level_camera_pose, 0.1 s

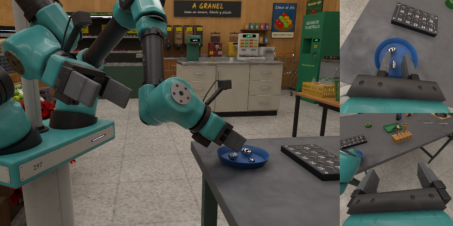R -106 78 475, 84 37 -40, -34 -21 -92, 94. L 153 216 640, 80 56 20, 24 1 -97, 28. Camera 268, 0 22 97, 100 0 0
R474519369584537460466479408094 L538554410580556520524501403028

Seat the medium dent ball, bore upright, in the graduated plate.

L539557410580556522526500403023
